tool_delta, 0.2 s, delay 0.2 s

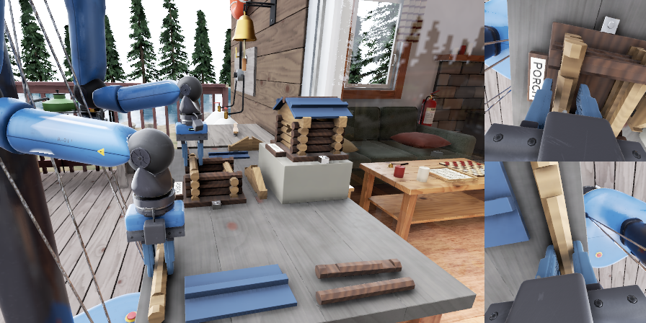R -146 346 420, 0 100 0, -98 0 -22, 23. L -152 270 822, 1 100 0, 98 -1 21, 36. Base. Camera 362, 1 31 95, 100 -2 0

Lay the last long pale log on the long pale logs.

R500500489500500500477 L500500490500500500500 B500500500
